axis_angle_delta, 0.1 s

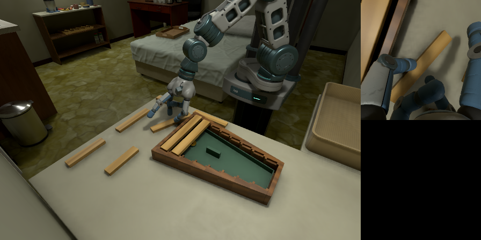R 526 -111 39, 34 -11 -93, -30 -95 0, 29, tips 0 -24 158, 107 0 151, 0 24 158, 23 0 98. Base. Camera 973 308 507, -59 -51 -63, -64 76 -1

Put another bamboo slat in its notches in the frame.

position: 0.7 0.0 -1.0; rotation: -0.15 0.99 0.00 0.7; gripper: 2.9; thumb: 0.0 0.0 0.0; index: -0.1 0.0 0.0; middle: 0.0 0.0 0.0; ring: 0.0 0.0 0.0
